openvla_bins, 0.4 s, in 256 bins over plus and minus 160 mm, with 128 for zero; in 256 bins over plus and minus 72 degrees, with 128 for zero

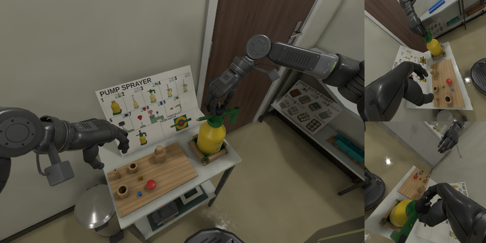R 130 -48 629, -4 64 77, -88 35 -33, 37, tips 14 20 124, 24 73 125, 6 72 125, -10 40 63, -21 39 56. L -179 87 444, -3 65 76, -65 57 -50, 49, tips 15 -15 124, 24 -79 125, 6 -79 126, -10 -40 66, -22 -39 60. Base. Camera 703, 3 -64 -76

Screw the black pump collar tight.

129 128 128 126 168 174 60 129 129 128 128 126 128 127 126 128 128 128 126 128 128 127 128 128 128 128 128 128 129 128 128 128 128 128 128 128 128 128 128 128 128 128 128 128 128 128 128
